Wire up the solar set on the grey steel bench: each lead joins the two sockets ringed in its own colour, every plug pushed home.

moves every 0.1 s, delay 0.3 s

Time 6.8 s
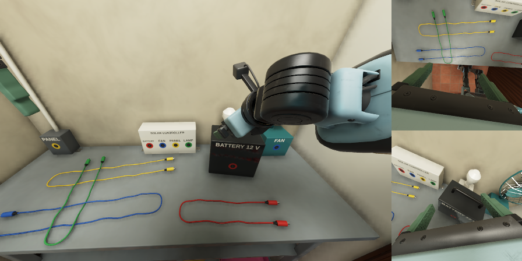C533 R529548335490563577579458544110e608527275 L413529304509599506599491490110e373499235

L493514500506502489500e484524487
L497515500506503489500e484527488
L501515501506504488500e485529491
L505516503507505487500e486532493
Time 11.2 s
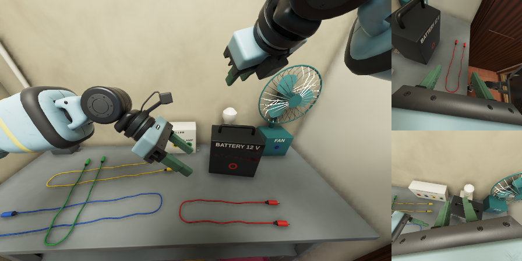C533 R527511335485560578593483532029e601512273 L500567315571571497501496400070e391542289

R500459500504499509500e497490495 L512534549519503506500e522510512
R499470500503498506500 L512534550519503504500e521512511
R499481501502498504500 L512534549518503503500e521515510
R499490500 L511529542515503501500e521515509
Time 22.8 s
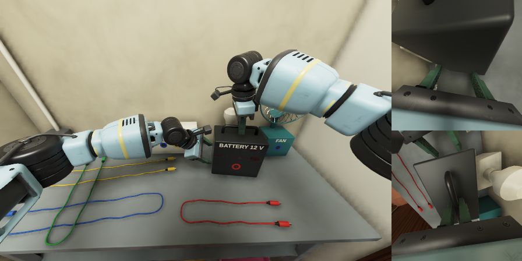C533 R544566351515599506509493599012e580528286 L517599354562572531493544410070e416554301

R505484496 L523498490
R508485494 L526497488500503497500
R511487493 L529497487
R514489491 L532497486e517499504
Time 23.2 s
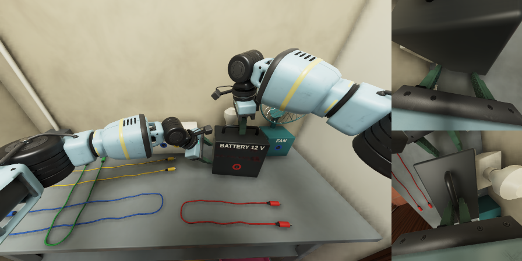C533 R545565350515599506509492599012e582528285 L518599354561573531493544410070e417554300

R516491489 L535496485
R518492487 L537495484
R517493487 L537496484
R514494488 L534495486
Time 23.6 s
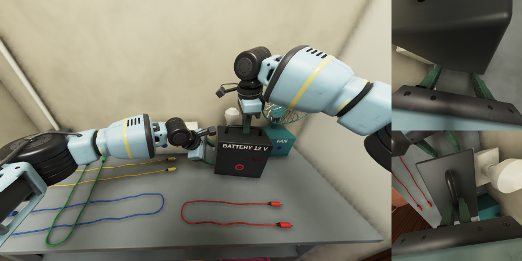C533 R549564349514599508510491599012e587527284 L522600352560574530490544411070e421552301

R511495490 L532495487
hold
hold
R508496490 L529495489
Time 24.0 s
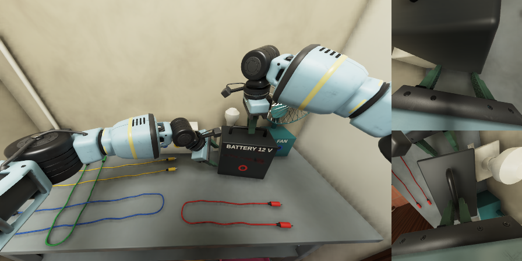C533 R552563348514599508510490599013e590527283 L524600351560575529489544411070e423552301

R510496489e506492496 L531495488
R513496488e509490494 L533495486
R517497487e512492493 L535495485
R519497487 L538496483
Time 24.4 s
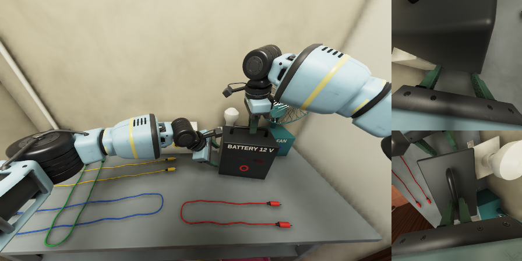C533 R553563348514599508510490599013e592526282 L525600350560575529489544411070e424552302

R521497486 L540496482
R520497486 L539496482
R504499497500500501500 L504499498501500501500
hold
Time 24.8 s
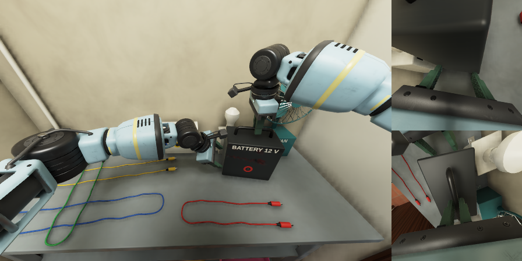C533 R557563346514599509510490599013e596525280 L529599348560575529488544411070e426552302

L496500501
L498500501499499498500
L498499500
hold
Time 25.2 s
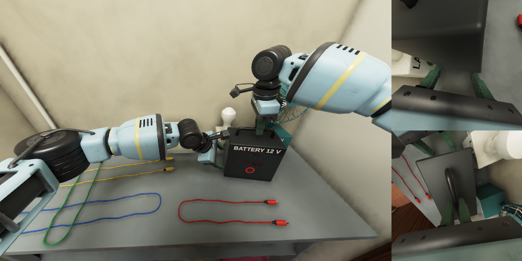C533 R557563346513599509512490599012e594525281 L529600348559575529487545411070e425552303

R495496499 L500500500500500498500
R496494499 L503500500500500497500
R496492499 L505500499499500496500
R496491498 L506499499499500496500
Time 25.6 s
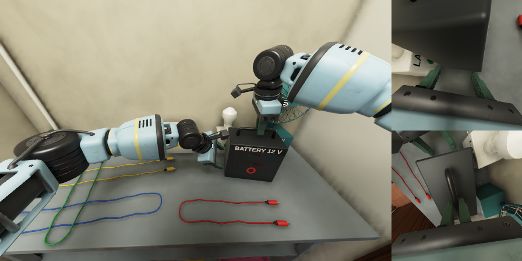C533 R558563346513599508513490599012e595525281 L529599348560574529488544411070e424552303

R496489498 L505499499500500497500
R496488498 L507499498
R495487498501497500500
hold
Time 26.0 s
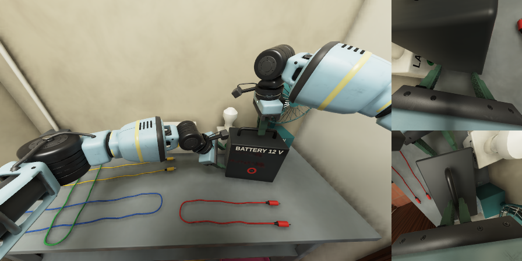C533 R559563345513599508513491599012e596525280 L531600348563572529490544411070e425554302

hold
hold
R496488497 L510498496
R497488496 L514498495
R499488495 L517497494
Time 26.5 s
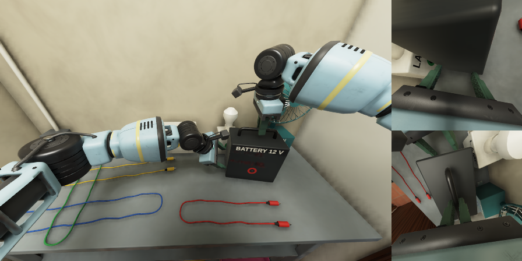C533 R559563345514599508513491599012e596525280 L531600348563572529490544411070e425554302

R500488494 L521496492
R502488493 L524496490
R505488491 L527496489
R506489490 L529496488
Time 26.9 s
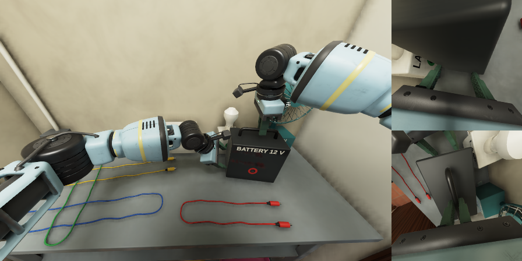C533 R560563345514599508513490599012e598525279 L532600349561574529489544411070e428554302

R508490490 L530495486
R510491489 L532494485
R511492488 L534494484
R513493487 L536495484
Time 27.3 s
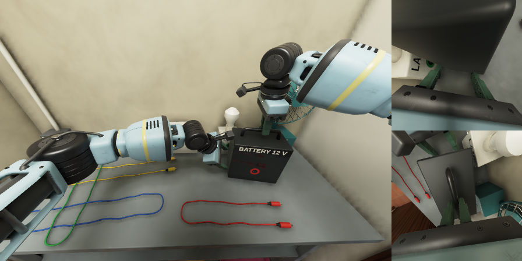C533 R562562344513599509512489599013e601525278 L534601348560575529487544411070e431553302

R514494487 L537495484
R514494487 L537495484e518503501
R512494487 L536494484
R513495486e507496495 L537494483
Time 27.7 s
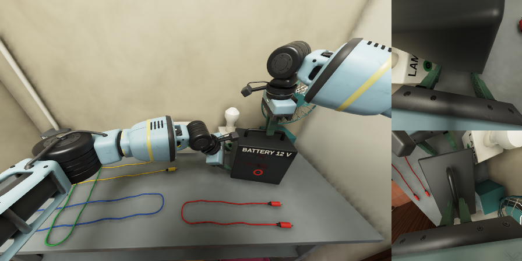C533 R565561343513599510512488599013e604525276 L537601347559575529487544411070e434553303

R514496486e507496495 L538494483
R515497487e508498494 L539494483
R514497487e507499495 L539494483
R514497487e507498494 L539494483
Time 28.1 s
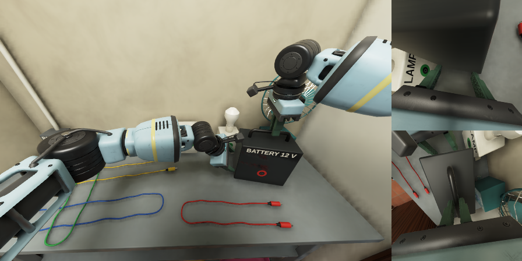C533 R569561341513599511512488598013e608525274 L541601345559576529486544412070e437552303

R513498488 L539494482
R511498488 L537494483
R506497489 L531494485
L530494486
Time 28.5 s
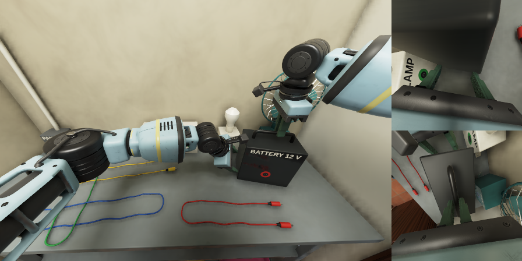C533 R572561340513599511512488598013e610524273 L544601344559576529486544412070e440552303

R503498491
hold
hold
R499499492 L520495489
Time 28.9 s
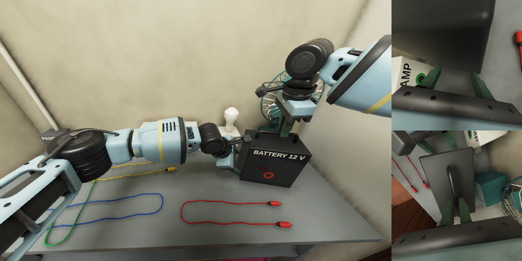C533 R573560339514598511513488598013e611524272 L545600343559575529486544412070e440552303

R498499494 L512495490
R497500495 L504496493
R496500495 L497496496
L490496498
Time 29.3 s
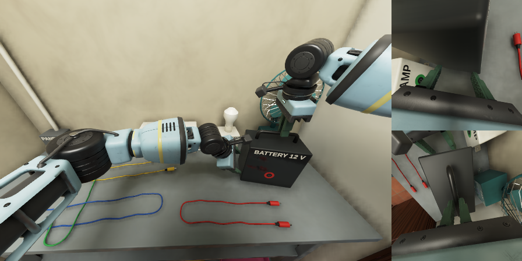C533 R573560340514598511513488598013e609524273 L545600342561574528487544411070e438552303

R496501494 L485496501
L489497500
hold
hold
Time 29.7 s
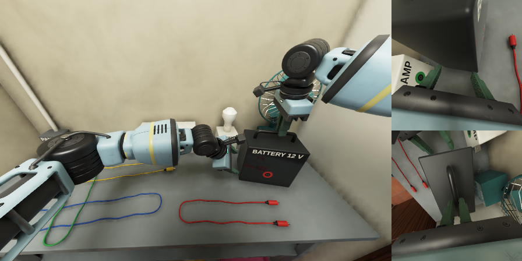C533 R572561340514599510513488598013e608524274 L540599342564572529490544411070e432554303

hold
R495501495
hold
L497498499
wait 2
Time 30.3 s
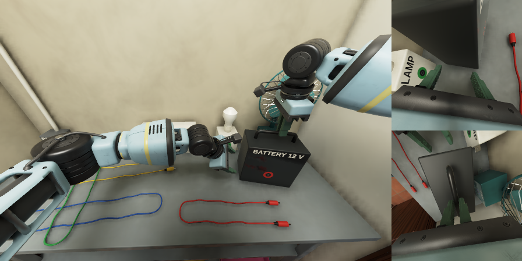C533 R573561340514598510513488598013e608525274 L539599342564571529491544411070e431554303

hold
R499499499500500500500
hold
hold
hold
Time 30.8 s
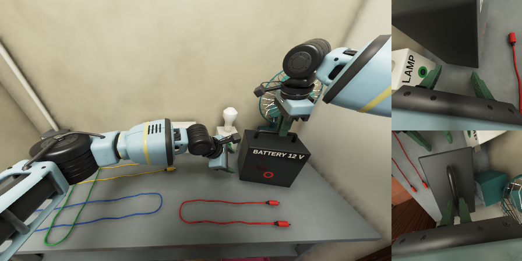C533 R573561340514598510513488598013e608525274 L539598342564571529491544411070e430554303

R500500500500500500500
hold
hold
hold
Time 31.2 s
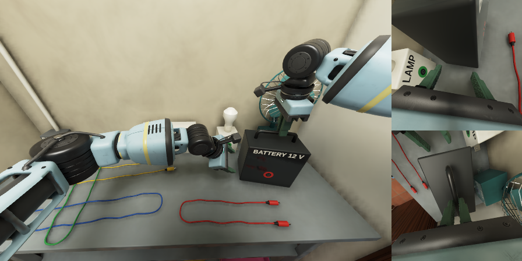C533 R573561341514598510516488598012e608525274 L539598343564571529491544411070e430554304

R500500500500498500516 L500502503497504501540
L500504505495508502500
R500500500500499500500
L501501501
hold
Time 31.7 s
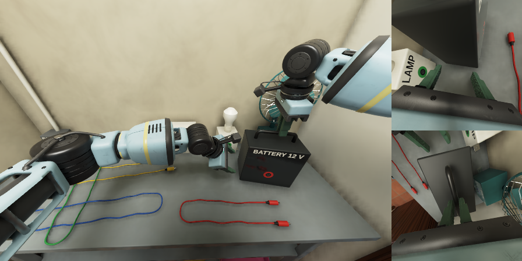C533 R573561341514598510515488598027e608525274 L539599344564573524487542410084e432554304

hold
hold
hold
hold
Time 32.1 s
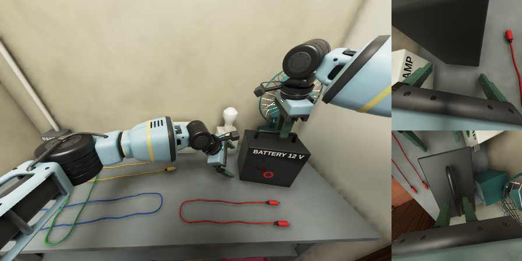C533 R573561341514598510515488598028e608525274 L539599344564573521484540410110e432555304

hold
R498500500 L501500500
hold
R498500500
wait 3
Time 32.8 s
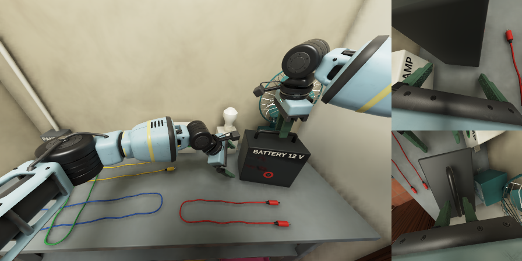C533 R572561341514598510515488598028e608525274 L539599344564573521484540410110e432555304

R497495498 L501503504497505502500
R493488495 L501505507495509503500
R492479495e494482497 L502506508493511503500
R492471496500502502500e492477495 L502505507493512504500
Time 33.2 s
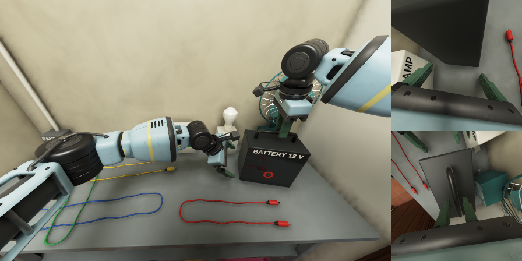C533 R572560341514598510515488598028e608525274 L539600344564574520483540410110e432555304

R488462495502508507500e493479495 L507504505495509503500
R482459494503514512500e494484496 L512502502497506502500
R479459495504517515500e495485496 L514501500
R479463496504517515500 L513501499
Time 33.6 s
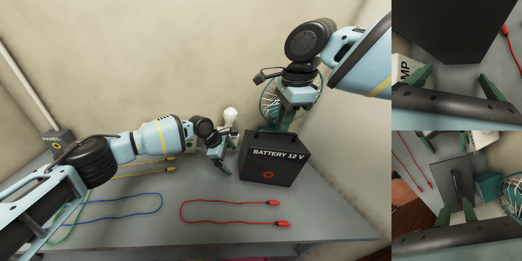C533 R568548338510599511520488597028e605516273 L541602348562578501465529411110e443558304

R478466496505517515500 L511500499500500500500
R478467497507517515500 L508499499
R478469498508516514500 L504500497
R478469498509516514500 L500500496
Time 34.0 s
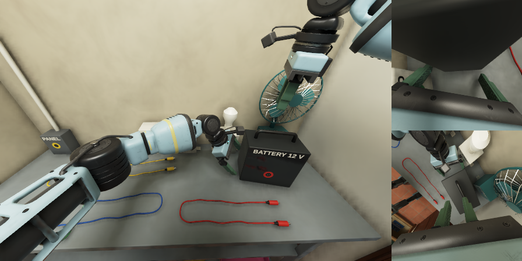C533 R558531336491598517546489588028e603511271 L546603347561579498463527411110e450558303

R477469499509516514500 L498500494
R478470499510516514500 L498500492
R477470499512515513500 L498500489
R477469498513515513500 L498500486
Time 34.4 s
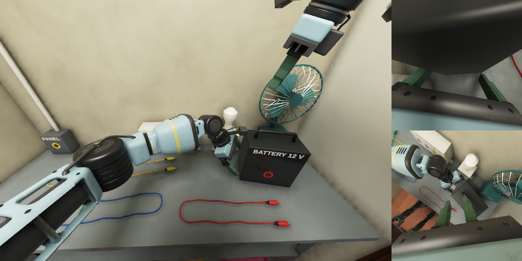C533 R549518335477592532568492573028e604508268 L547603346561579499463527411110e450558303

R477469498514514513500 L498500485
R478469498515514512500 L499500484
R479469498515513511500e498495498 L499500484
R478469497516512510500e495499503 L500501484
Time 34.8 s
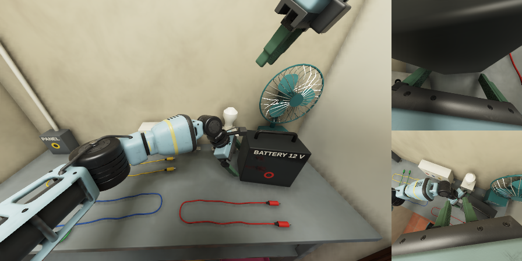C533 R539505335469578554584495555028e606504264 L546602345561579499465527410110e448557303

R479471497515511509500e492499505 L501501484
R481473497513509507500e488499507 L501501483
R486477496510506505500e489497505 L502501483
R489484496506503503500 L502501483
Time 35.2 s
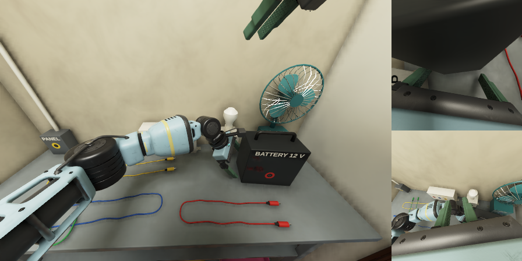C533 R531494335470561573592498540028e605503264 L545602344562579500466527410110e446558303

R494490496 L503501483
L504501483e497497500
L504501483
L505501483
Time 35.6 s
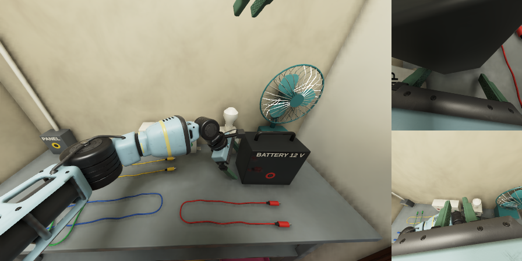C533 R525485334472550582595500532028e600501266 L544602342562579500467527410110e443558303

hold
hold
hold
hold
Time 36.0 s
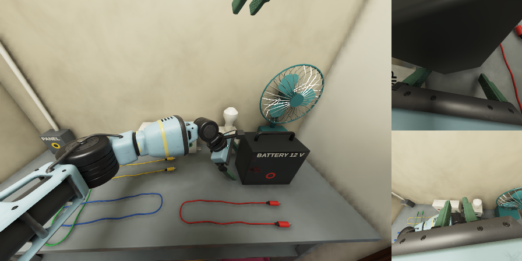C533 R525485334472550582595500533028e600501266 L543602341562579502468527409110e442556303

hold
R502498496
R502498494
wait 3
L504500489
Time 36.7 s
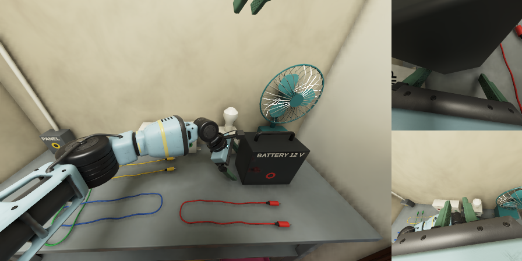C533 R526485333472550582595500533028e600501266 L543602341562579502468527409110e442556303

L501500494
L495499499
L486497502
L475492502
L469488501
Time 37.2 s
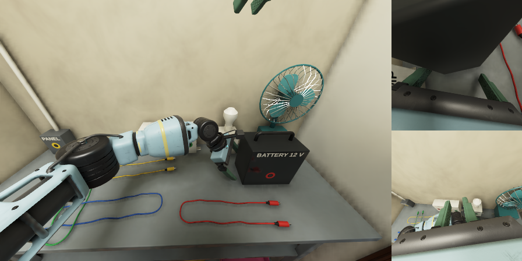C533 R526485333472550582595500533028e600501266 L543602342562579500466527410110e442557304

L480492500
hold
L501500499
hold
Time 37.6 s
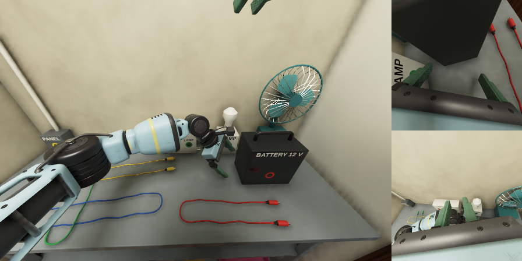C533 R526485333472550582595500533028e600501266 L533599343562579499463527411110e433556304

L498499500500499500460
L490493501500496501460e490491500
L480485503499493501460e480486499
R500499500 L467478504498488502460e469482497
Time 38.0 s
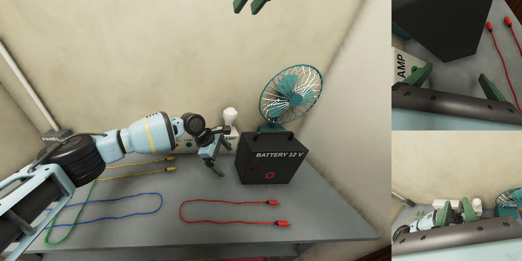C533 R526485333472550582595500533028e600501266 L532599342561579499463527411108e432556304

L456476506497484503460e462481494
L447477509497481503471e457481490
L441482511496479503500e453483485
L438492512496477503500e455487483
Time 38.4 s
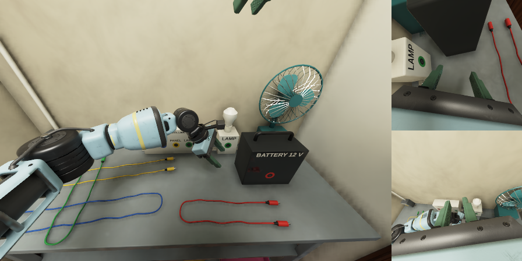C533 R526485333472550582595500533028e600501266 L522592344559580506475525406050e420549302

L437502513496477503500e457495481
L439513514495477502500e462502481
L442523513495479501500e468506482
L452527511497483501500
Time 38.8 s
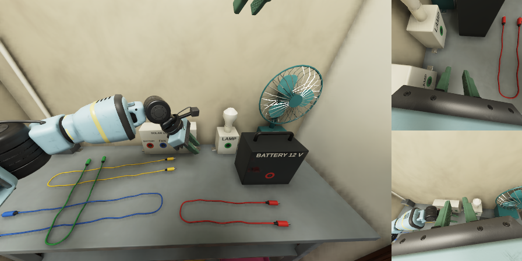C533 R526485334472550582595500533028e600502267 L496586348552583519505519402028e401544295

L463526508498488501500
L475521505499494501500
L484513504500497500500
L493506502
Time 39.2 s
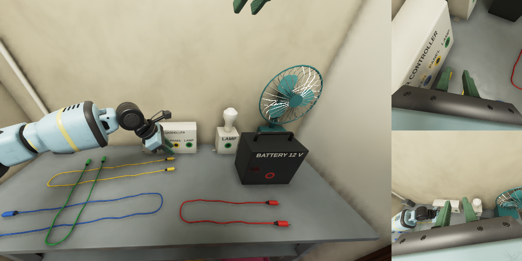C533 R526485334472550582595500533028e600501267 L473596353544585528533514407028e389548288

hold
hold
hold
hold
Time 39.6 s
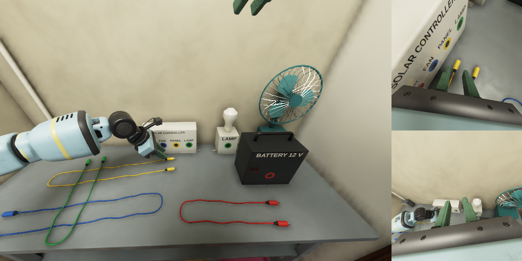C533 R526485334472550582595500533028e600501266 L467601354542586530537514408028e387549286

L503505502500498500496
L506511504500495500500
L509516505500494500500
L509517505500494500500
L507516504500496500500
L504513503500497500500
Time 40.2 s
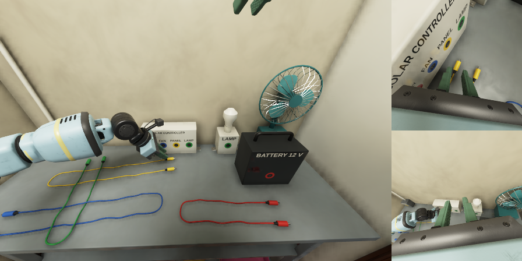C533 R526485334472550582595500533028e600501266 L469603355541586532541514410024e389551288

L503510502e504500503
L502507501
hold
R500500500
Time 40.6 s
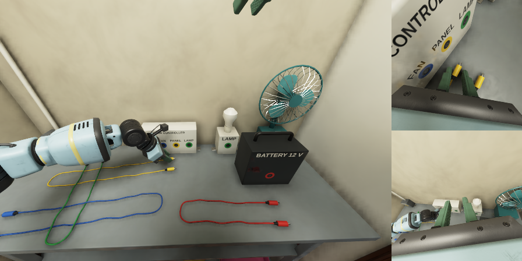C533 R526485334472550582595500533028e600501266 L472610357539586534546514412024e392553290

hold
hold
L500502501500500500476
hold
hold
